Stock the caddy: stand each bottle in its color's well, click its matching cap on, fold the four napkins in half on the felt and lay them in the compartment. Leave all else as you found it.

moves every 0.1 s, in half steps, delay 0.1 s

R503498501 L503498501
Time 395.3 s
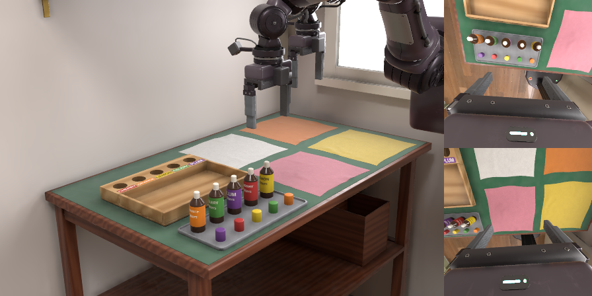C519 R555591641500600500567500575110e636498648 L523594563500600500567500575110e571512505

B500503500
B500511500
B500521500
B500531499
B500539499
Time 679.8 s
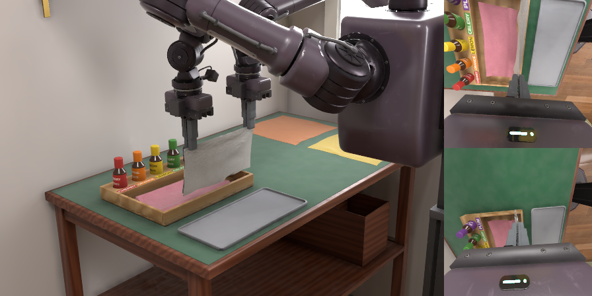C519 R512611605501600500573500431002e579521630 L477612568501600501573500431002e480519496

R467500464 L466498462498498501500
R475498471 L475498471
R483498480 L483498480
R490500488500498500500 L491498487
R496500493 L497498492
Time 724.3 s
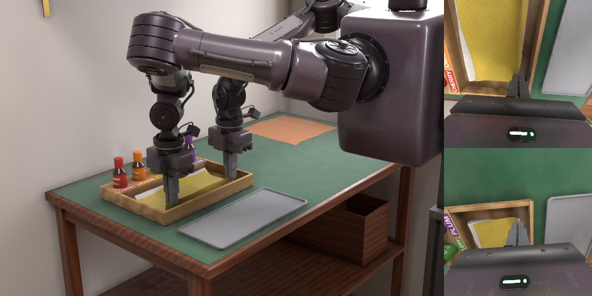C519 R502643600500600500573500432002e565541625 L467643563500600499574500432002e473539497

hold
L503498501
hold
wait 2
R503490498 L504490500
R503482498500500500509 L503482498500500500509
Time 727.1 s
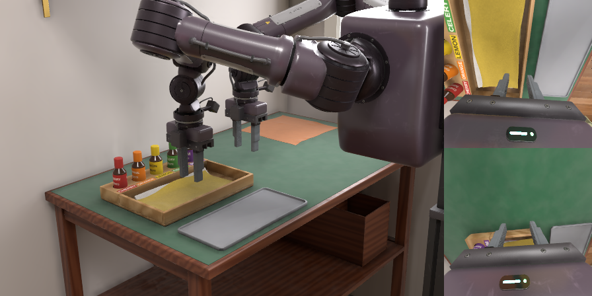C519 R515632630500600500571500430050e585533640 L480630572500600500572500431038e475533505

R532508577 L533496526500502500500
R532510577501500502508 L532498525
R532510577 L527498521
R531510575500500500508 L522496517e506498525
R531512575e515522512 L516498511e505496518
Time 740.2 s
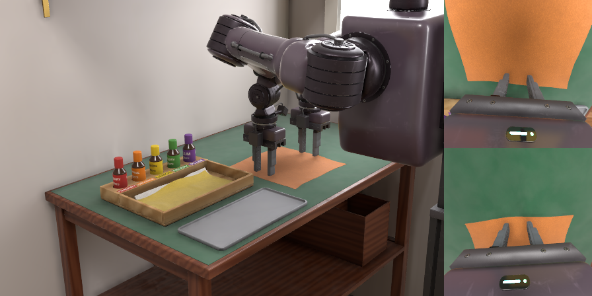C519 R560648659499600499571500430037e627546653 L525648623500600500571500430038e505548557

R501510497 L500516496
L501514497
L499510498
hold
R499502498 L499508498
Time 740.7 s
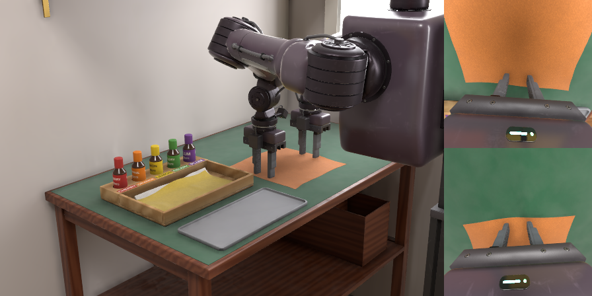C519 R560649658499600500571500430037e626546653 L525650622500600500572500430038e506549557

L499506498
R500502500
L501504497
R499502498500500500492 L501504497502500499492
hold
hold
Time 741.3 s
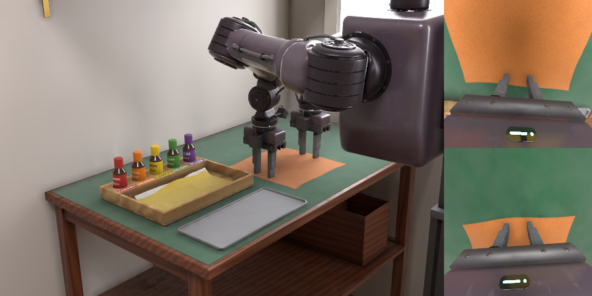C519 R560650658500600499571500430037e626547653 L525650622500600500572500430038e505549557

hold
hold
hold
R502502499500500500492 L499504498500500500490
hold
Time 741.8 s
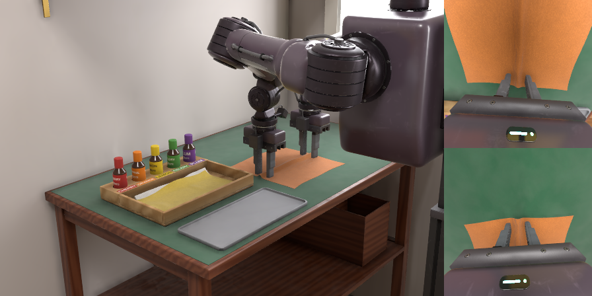C519 R560650658500600500571500430024e626547653 L525650623500600500572500430024e505549557

hold
hold
R501504497500500500492 L500504496500500500493
hold
hold
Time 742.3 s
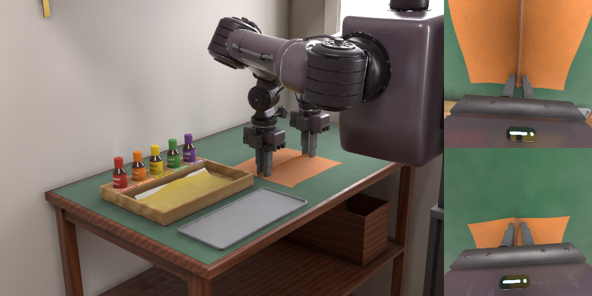C519 R560650659499600500571500430015e626547653 L525650623500600500572500430014e505549557

hold
R502502496500500500493 L500506496500500500493
R502502496500500500493 L500506496500500500493
R502502499500500500495 L501504494
R502504499
L500504496500500500495
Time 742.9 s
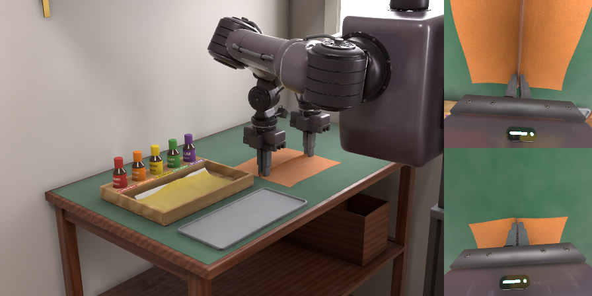C519 R560650658499600500571500430002e626547653 L525650623500600500572500430006e505549557

L500506496
R502502499
hold
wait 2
R502494499 L500498496
R502486499 L500488496
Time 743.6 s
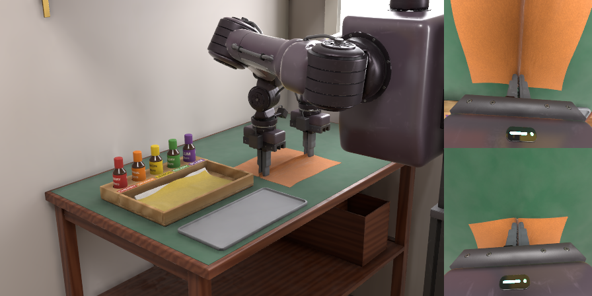C519 R560650658499600499571500430002e627546653 L525650623500600500572500430002e505549557

R501474497 L500476496
R502466496502500499500 L500466496
R502462496 L501462494
R502460499 L501462494500502500500
R500462500 L498460497
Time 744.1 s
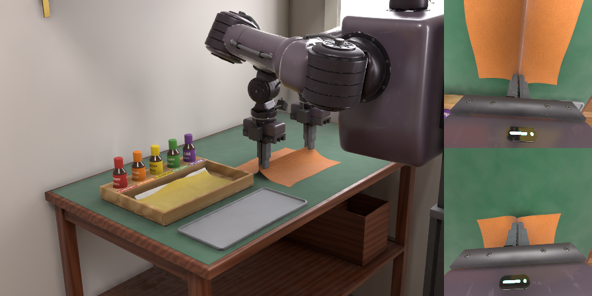C519 R560642658499600500571500430002e629543652 L525642622500600500571500430002e504544556

R500462500 L498460497
R502460499 L498462497
R501460497502500499500 L500462496
R501462497 L500460496
R502460499 L498460497e506478498
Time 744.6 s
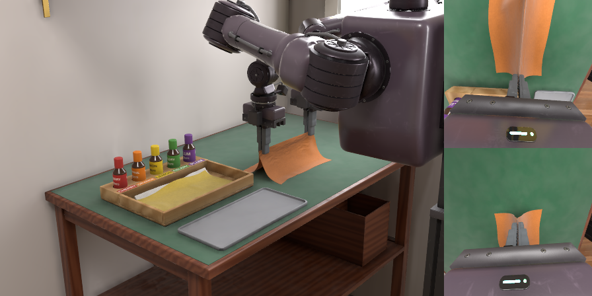C519 R560631659500600500571500430002e631540651 L525632622500600500571500430002e503539554

R500460500e495474496 L499462498e513468499
R499462498e493466493 L499462498e513466499
R501466497e494474494 L500466496e511474498
R501472497 L500474496e509482499
R501480497 L498482497
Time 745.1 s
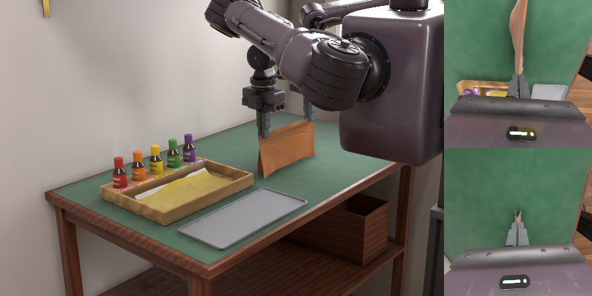C519 R560621659500600500571500430002e631534650 L525622623500600500571500430002e505530553

R500486500 L498486497
hold
hold
R501498497
hold
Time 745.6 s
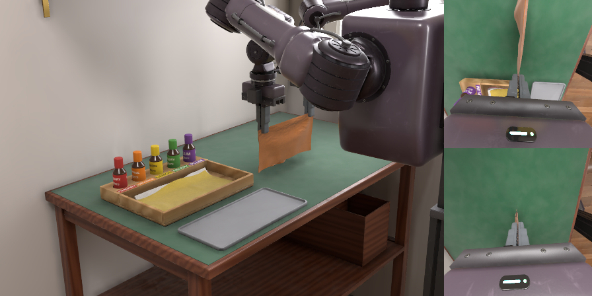C519 R560619659500600500571500430002e631533650 L524619623500600500571500430002e505530552

hold
hold
hold
hold
hold
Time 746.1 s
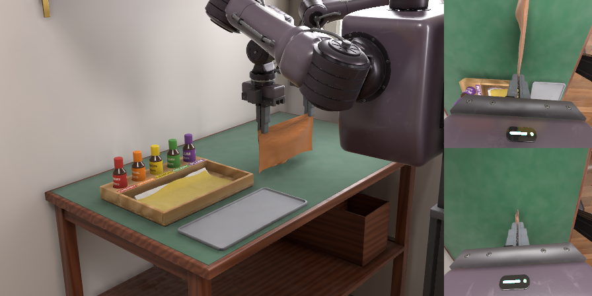C519 R560619659500600500571500430002e631533650 L524620623500600500571500430002e505530552

hold
hold
hold
hold
hold
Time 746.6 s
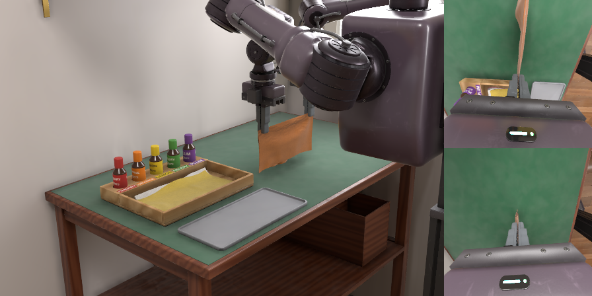C519 R560619659500600500571500430002e631533650 L524620623500600500571500430002e505530552

hold
hold
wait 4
R506504494 L503504493
R508510490 L508510490
R511516488 L512516485
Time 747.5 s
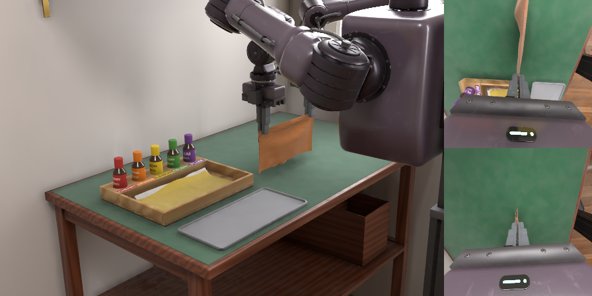C519 R561620658500600500571500430002e632534650 L525621622500600500571500430002e505530552

R515520486 L513518483
R515522483 L514520481
R517522482 L516522480500498500500
R517522482 L516522480
R519522481 L516522480
